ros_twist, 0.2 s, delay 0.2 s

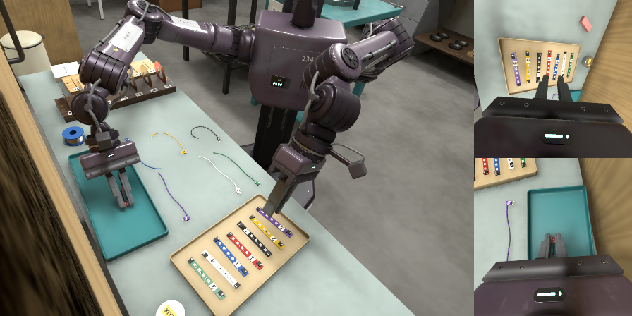R 679 -351 20, 44 40 -81, 67 -74 0, 9. L 707 -37 122, 38 -29 -88, 69 -53 48, 18. Camera 1066 -99 578, -72 -4 -69, -14 99 10

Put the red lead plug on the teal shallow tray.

right_twist: {linear: {x: 0.000, y: 0.000, z: 0.000}, angular: {x: 0.00, y: 0.00, z: 0.00}}
right_gripper: {position: 0.020}
left_twist: {linear: {x: 0.000, y: 0.000, z: 0.000}, angular: {x: 0.00, y: 0.00, z: 0.00}}
left_gripper: {position: 0.018}
